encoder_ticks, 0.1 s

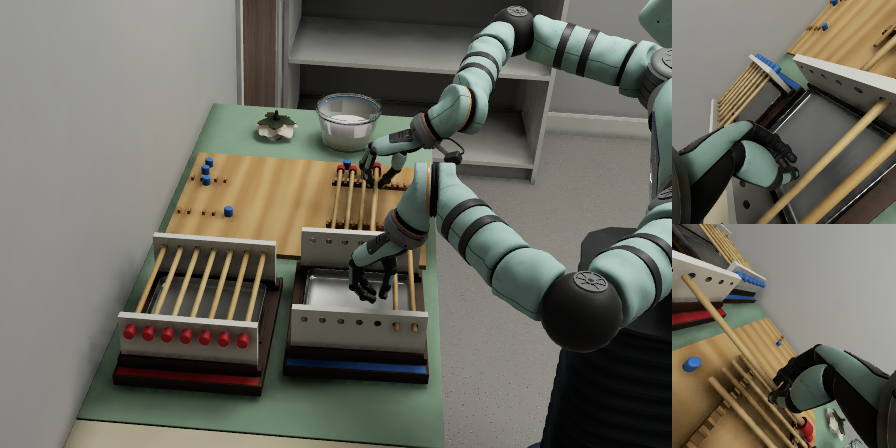R joints 101 41 -82 105 69 -88 109, 571 1 96, 24 -3 -97, 95 21 23, 3, tips 13 31 105, 19 48 105, 5 47 105. L joints 67 82 -50 117 97 -95 94, 505 299 82, -17 -4 -98, -96 -21 18, 3, tips 12 -32 104, 20 -47 105, 5 -47 105. Torso joints 195. Base. Camera 337 1357 890, 18 -82 -54, -97 -25 4
3195,2510,1110,3240,2829,1045,3290,3,13,31,105,19,48,105,5,47,105,2811,2985,1482,3380,3157,968,3115,3,12,-32,104,20,-47,105,5,-47,105,195,0,0,2048

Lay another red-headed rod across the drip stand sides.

3196,2508,1109,3239,2830,1045,3284,0,14,41,101,19,44,104,5,42,103,2811,2985,1482,3380,3157,968,3115,3,12,-31,105,20,-47,105,5,-48,105,195,0,0,2048
